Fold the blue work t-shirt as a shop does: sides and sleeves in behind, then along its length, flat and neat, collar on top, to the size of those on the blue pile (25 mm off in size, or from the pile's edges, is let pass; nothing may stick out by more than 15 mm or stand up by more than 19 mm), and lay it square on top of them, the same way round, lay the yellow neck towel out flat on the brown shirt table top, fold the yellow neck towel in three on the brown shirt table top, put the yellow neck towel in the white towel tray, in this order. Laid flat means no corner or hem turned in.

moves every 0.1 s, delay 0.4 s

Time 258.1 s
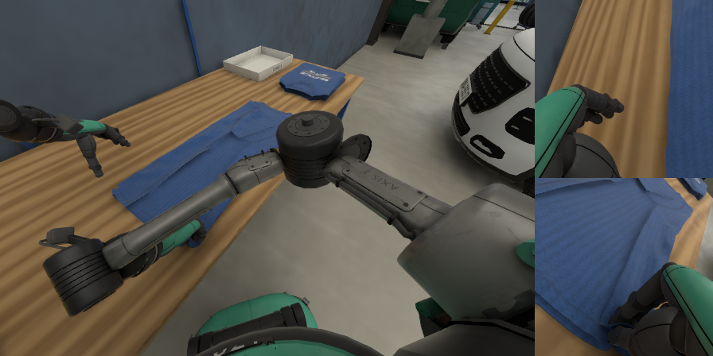C552 R456609289503600507533492594000t515538626i521551626m505553626r488547621l472549609e519548302 L398591337500600500494500400096t515512623i521396625m504393625r487394621l472396603e386566232 E485542

R494494502498500501500
R493495502
R492496503
R492496503
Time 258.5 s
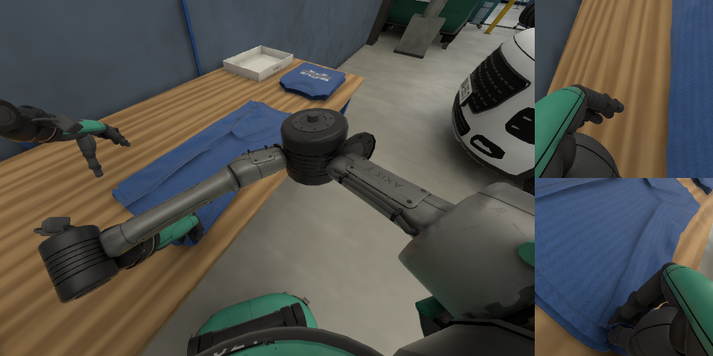C552 R454606289501600501534499594000t515538626i521551626m505552626r488547621l472549609e520547303 L398591337500600500494500400096t515512623i521396625m504393625r487394621l472396603e386565232 E485542

R494498503
R496499502
hold
R499499500
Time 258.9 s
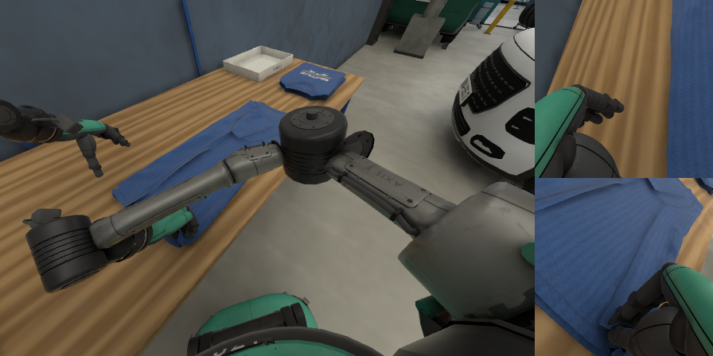C552 R451605291500600500534500594000t515538626i522551626m505552626r488547621l472549609e519546302 L398591337500600500494500400096t515512623i521396625m504393625r487394621l472396603e386565232 E485542

hold
hold
hold
hold
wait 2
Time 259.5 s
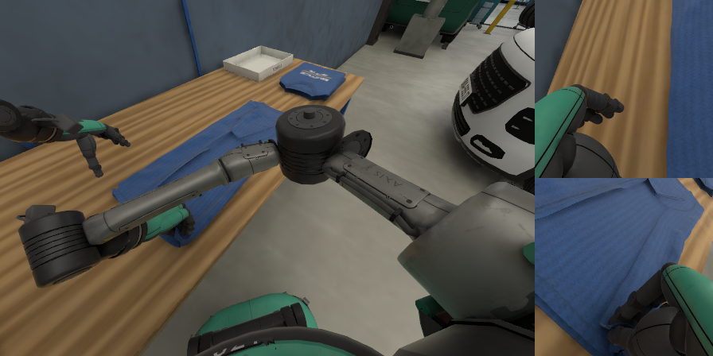C552 R450604291500600500534500594000t515538626i522551626m505552626r488547621l472549609e518546302 L398591337500600500494500400096t515512623i521396625m504393625r487394621l472396603e386565232 E485542

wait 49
R498500500
R495500501
R493500502
R491500503
R489499503
R488499504
R488500504
R489501503
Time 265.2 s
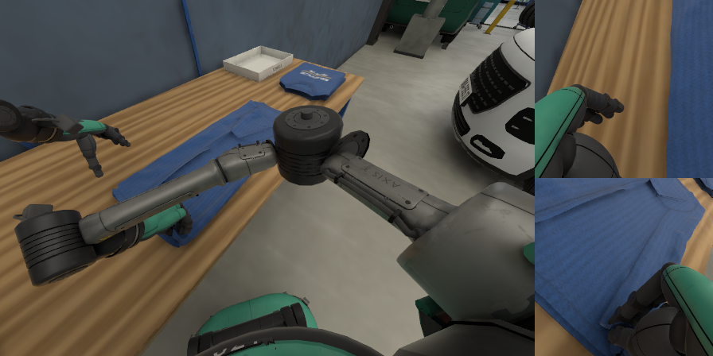C552 R448605292500600500534500594000t515538626i522551626m505552626r488547621l472549609e516545300 L398591337500600500494500400096t515512623i521396625m504393625r487394621l472396603e386566232 E485542

R489502504e494505495
R489503504e494509494
R491505503e495509494
R492506503e496508495
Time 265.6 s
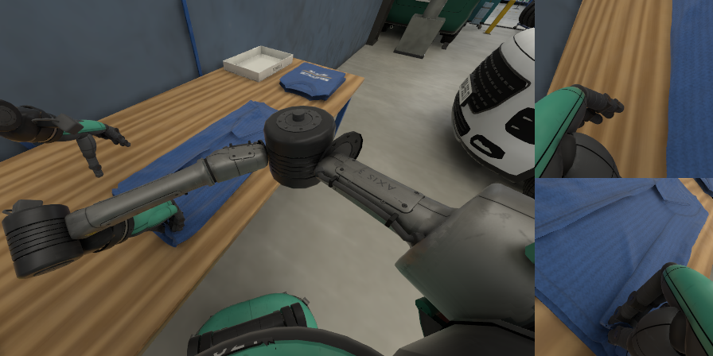C552 R443605293500600500534500594000t515538626i522551626m505552626r488547621l472549609e513545298 L398591337500600500494500400096t515512623i521396625m504393625r487394621l472396603e386566232 E485542

R494506502
R496504501
R498502500
hold
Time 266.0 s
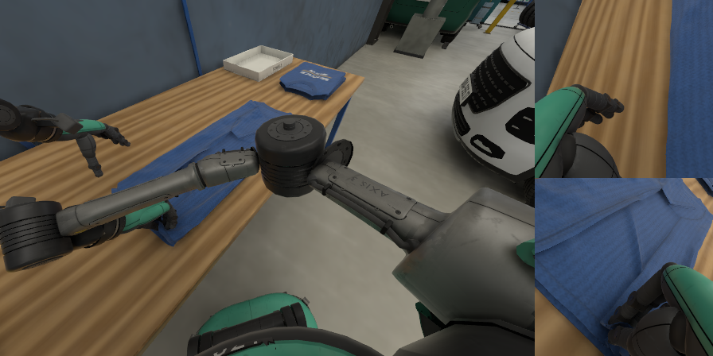C552 R438606295500600500534500594000t515538626i522551626m505552626r488547621l472549609e510548296 L398591337500600500494500400096t515512623i521396625m504393625r487394621l472396603e386566232 E485542

hold
hold
hold
hold
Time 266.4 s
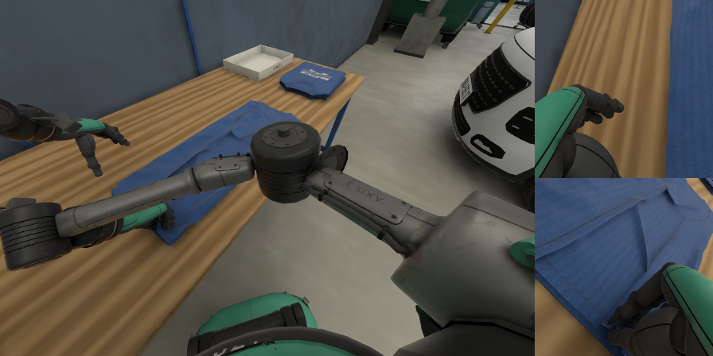C552 R437608295500600500534500594000t515538626i522551626m505552626r488547621l472549609e509549295 L398591336500600500494500400096t515512623i521396625m504393625r487394621l472396603e386565232 E485542

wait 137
R502501498
R504502496
hold
hold
hold
hold
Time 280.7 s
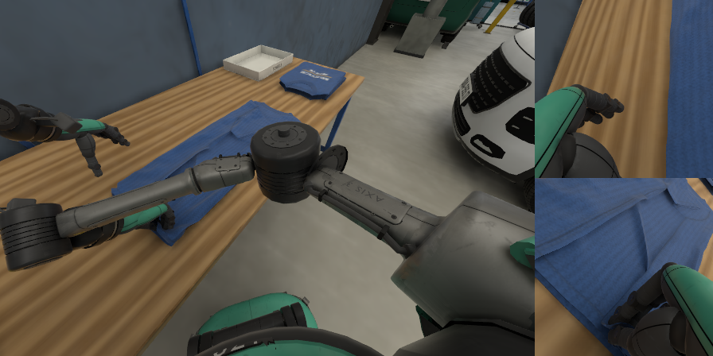C552 R437608295500600500534500594000t515538625i522551626m505552626r488547621l472549609e510549295 L398591336500600500494500400096t515512623i521396625m504393625r487394621l472396603e386565232 E485542

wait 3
R500500499
R499500497501500499500t505539478i497479490m500491495r499503501l499503501
R498500494503500499500t502515492i499501499m499505498r499509501l498512502
R497500493501500500500t500486499i500520501m499519500r499528502l499524501
R496500493498500501500t500477500i499521500m500517500r500522500l501522500
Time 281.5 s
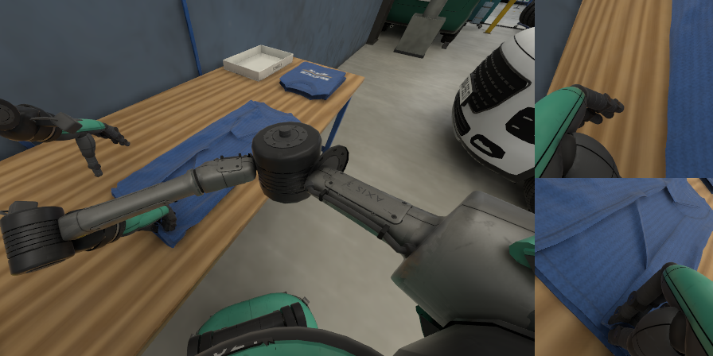C552 R438608294500600500534500594000t515538625i522551626m505552626r488547621l472549609e510549295 L398591336500600500494500400096t515512623i521396625m504393625r487394621l472396603e386565232 E485542

R497500494497500501500t500471501i499521499m501519501r501514499
R498500494498500501500t500485500i499517497m501516500r501508498l502508499
R497500494498500501500t500496500i499512497m501513500l501505499
R497500493i500508497m500509499r500504500
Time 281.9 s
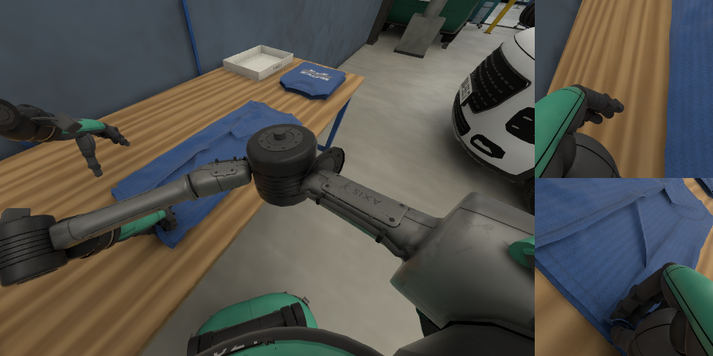C552 R437608292500600501534499594020t515531624i521566627m504567625r487569623l471570611e508549294 L398591336500600500494500400096t515512623i521396625m504393625r487394621l472396603e386565232 E485542

R497500494499500500500i501498501m500504500
R497500494499500500500i501494502m500501500
R497499494498500501500i500493502m500498501
R497498493m500496501
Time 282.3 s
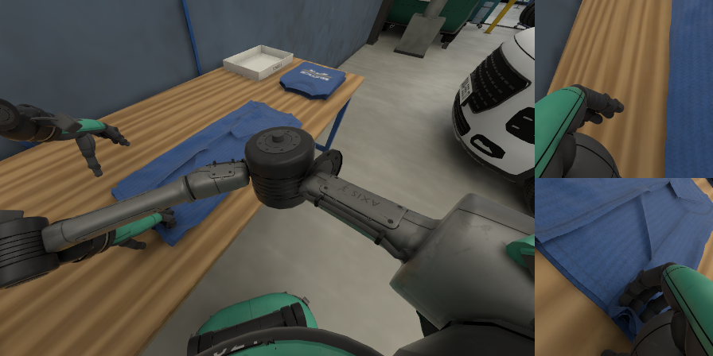C552 R435608289499600498534502594051t515516624i520583623m504582625r488577621l472578610e507550293 L398591336500600500494500400096t515512623i521396625m504393625r487394621l472396603e385565232 E485542

R497498493i500497500m500495501
R497498493499500500500i500498500m500494500
R497496493i500499500m500495500
R498493493m500496500
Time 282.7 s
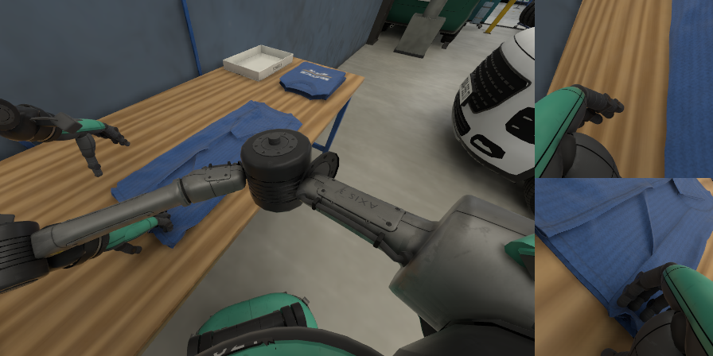C552 R434608286499600497534504594048t515517625i521577625m504583625r488577622l472579609e506550292 L398591336500600500494500400096t515512623i521396625m504393625r487394621l472396603e385565232 E485542

R499489496
R500484499
R500477500
R500475500
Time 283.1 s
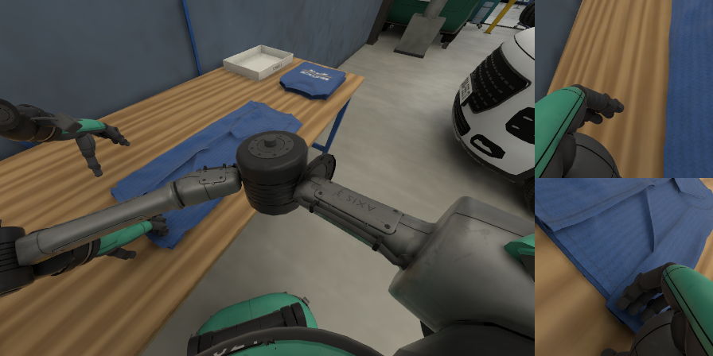C552 R433606283499600496534504594045t515517625i521576625m504577625r488577622l472579609e505549290 L398591336500600500494500400096t515512623i521396625m504393625r487394621l472396603e386565232 E485542

R500483500m500501500
hold
hold
hold
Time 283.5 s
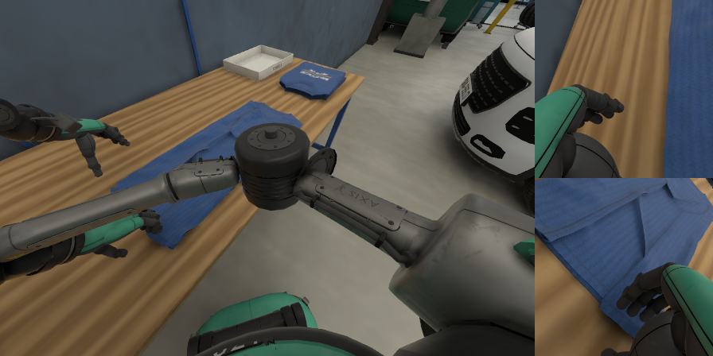C552 R433597283499600496534504594044t515517625i521576625m504576625r488577622l472579609e504545291 L398591336500600500494500400096t515512623i521396625m504393625r487394621l472396603e386565232 E485542

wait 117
R506499505t500499500i500502500m500501500r500502500l500502500 L498494501501501500500t500493502i500502501m500502500r500503500l500501501
R512499511t500493500i500508500m500507500r500507500l501505500 L496487503t500487502i500508501m500508500r500508500l500505503
R519498518501501500500t500490500i500510500m500509500r500510500l501508500 L493480505500502501500t500484501i500512501m500512500r500513500l500509505
R523498523502501499500t500492500 L493476506499503500500t500488500i500511500m500512500r500513500l500508504
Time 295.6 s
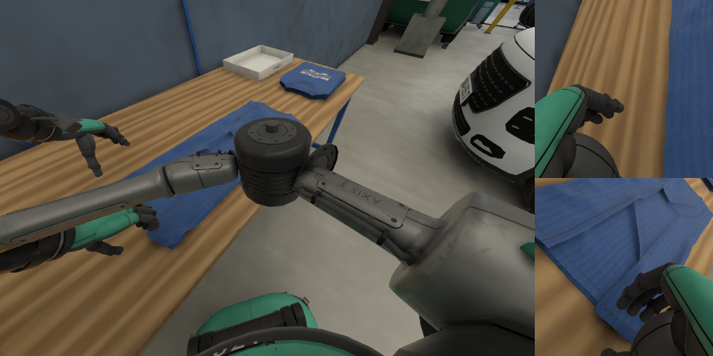C552 R433596283499600496534504594044t515517625i521576625m504577625r488577622l472579609e504545291 L398591336500600500494500400096t515512623i521396625m504393625r487394621l472396603e386565232 E485542

R524499529502502499500l500503500 L492474506500503500500t500491500i500510500m500512500r500513500l500509504
R523500533502502499500l499502500 L492476505500503500500t500489500i500510500m500512500r500513500l500509503
R518500537502504499500 L494481504500503500500t500494500i500510500m500512500r500506500l500511502
R513500540501506500500 L496487503500503500500t500496500i500503500m500505500r500505500l500505500
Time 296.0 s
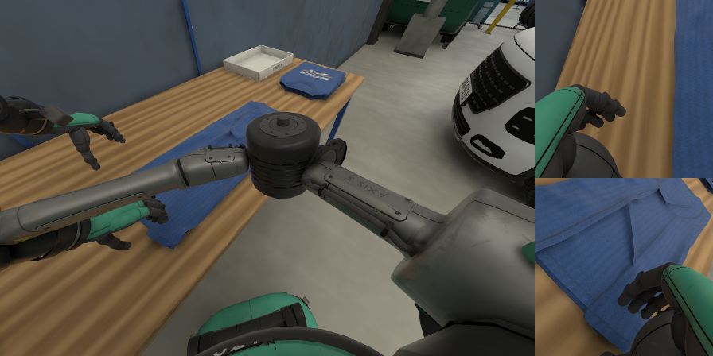C552 R438596289499600497534503594059t515510625i521584625m504584625r487585622l473585610e511544297 L396585338500600500491500400079t515498625i521406626m504403625r487404621l472403606e385563235 E485542

R510501543501508500500 L498491501t500497500i500504500m500505500r500503500l500504500
R508502545501509500500 L498493501500501500500t500496500i500502500m500501500l500502500
R507503545500509500500 L498494501500501500500t501484498i500509499m500504499
R507504544500510500500 L499495501500501500500t500499500i500501500m500501500
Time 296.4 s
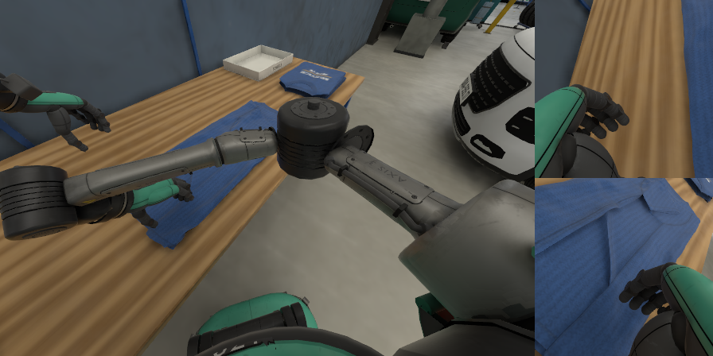C552 R447596304500600500539500592063t515507625i521586625m504586625r487587622l472589609e520542303 L393575340500600500487500401056t515488625i521418626m504417625r487417621l472415610e386560239 E485542

R506506540500510500500 L500496500500501500500t500503500i500499500m500501500
R504509535501509500500e495506496 L500498500500502500500
R500515528501509500500 L499499500
R497520521501508500500
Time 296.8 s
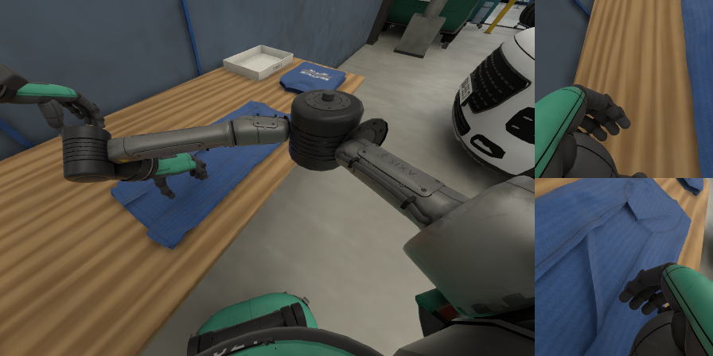C552 R451597323500600499550500586063t515507625i521586625m504586625r487587622l472589609e523541305 L392573340500600500485500401042t516479624i521423625m504420625r487420621l472418609e386559241 E485542

R496521514501506500500
R497517509501505500500
R498510504
R499503501501501500500
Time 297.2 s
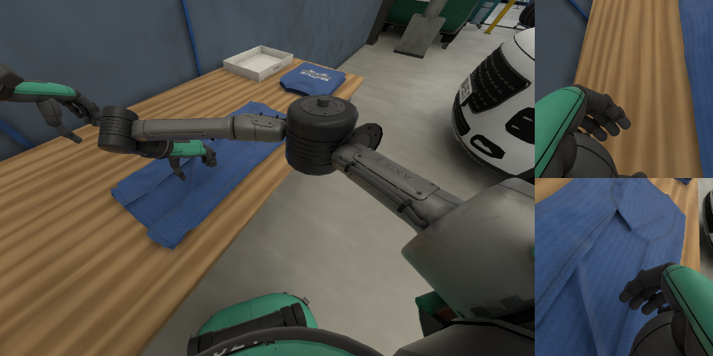C552 R452603337500600500562500578064t515507625i521586625m504586625r487587622l472589609e518544302 L392572341500600500483500401050t515485624i521421626m504420625r487420621l472418609e386559241 E485542

hold
hold
hold
hold
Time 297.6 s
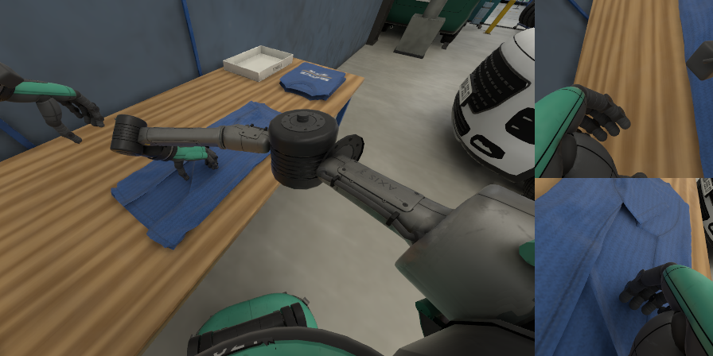C552 R451609341501600500566499575064t515507625i521586625m504586625r487587622l472588609e515546299 L392573341500600500483500401050t515485624i521421626m504420625r487420621l472418609e386558241 E485542

L500499499
hold
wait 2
R500504500
R500507500
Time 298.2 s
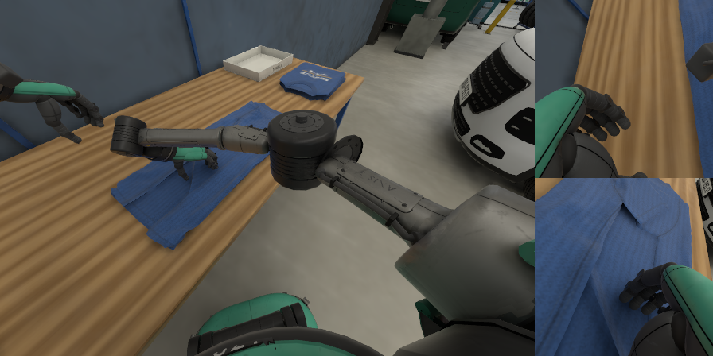C552 R451609341501600501567499575064t515507625i521586625m504586625r487587622l472588609e515546299 L392572341500600500483500401050t515485624i521421626m504420625r487420621l472418609e386558241 E485542

R500505499
Rm500501500
hold
Rm499501500
Rt500497500i500503500m499504500r500503500l500503499
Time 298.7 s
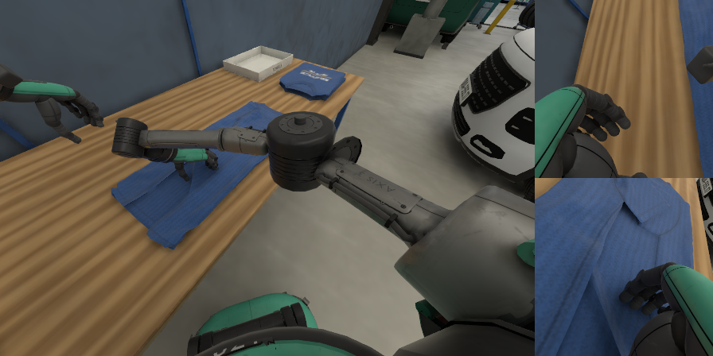C551 R450610341501600501567499575064t515507625i521586625m504586625r487587622l472588609e514547299 L391572341500600500483500401050t515485624i521421626m504420625r487420621l472418609e386559241 E485542

R499503499t500490500i500510500m499511501r500508500l500508497
R499503498t500485499i500514499m500515500r500510500l500509496
R498503497t500485499i501513499m500514500r500508500
R498503497t500489498i501509499m500511499
R498503497t500493499i500500501m500508500
R499503498t500499500i500496501m500503500r500499500l499502499
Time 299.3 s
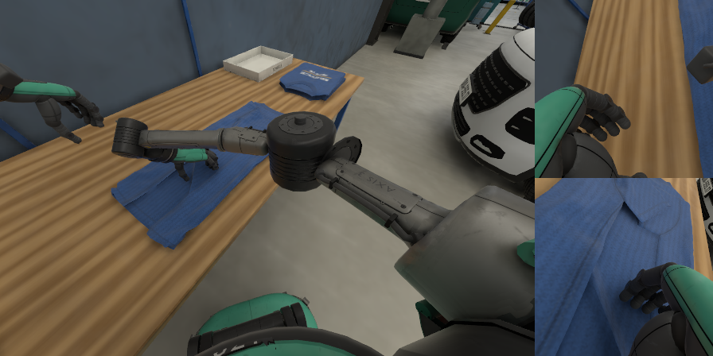C551 R450610341501600501567499575074t515503625i521592626m503591625r487592622l472594608e514547299 L392572341500600500483500401050t515485624i521421626m504420625r487420621l472418609e386559241 E485542

R499502498t500510502i499492502m500496501r500495500l499500500
R499502498t501521503i499489502m500492501
Rt501531502i499485502m500489501l500501500
Rt501528500i500486501m500491500
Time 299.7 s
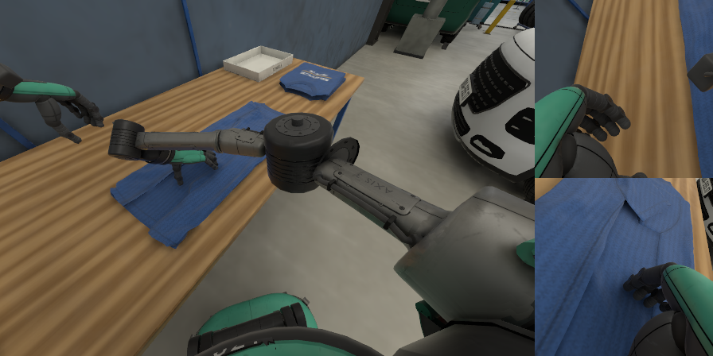C552 R449610339501600501567498575096t515491623i521602625m504602625r487598622l473595607e513547298 L392572341500600500483500401050t515485624i521421626m504420625r487420621l472418609e386558241 E485542

R500504500499500500500t501518499i500492500r500499500l500501500
Rt501505499i500498499m500497500r500496500l500497501 L500500501
Rt501504498i500492498m500490500r500491500l500492502
Rt500500499i500493499r500487500l500488501
